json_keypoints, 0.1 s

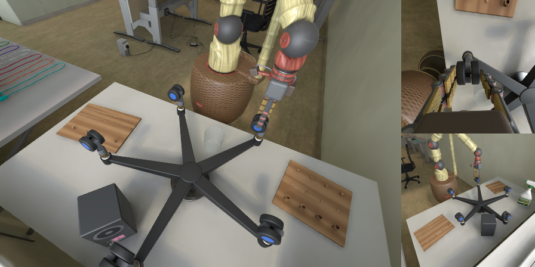R 291 398 217, 0 0 -100, 95 32 0, 49. Base. Camera 790 539 679, -48 -41 -78, -70 71 6
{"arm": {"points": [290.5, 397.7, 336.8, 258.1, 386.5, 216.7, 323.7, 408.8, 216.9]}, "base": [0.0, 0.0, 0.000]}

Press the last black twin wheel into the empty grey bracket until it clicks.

{"arm": {"points": [291.8, 398.2, 333.4, 253.5, 384.7, 213.7, 328.7, 410.3, 213.1]}, "base": [0.1, -0.1, 0.000]}
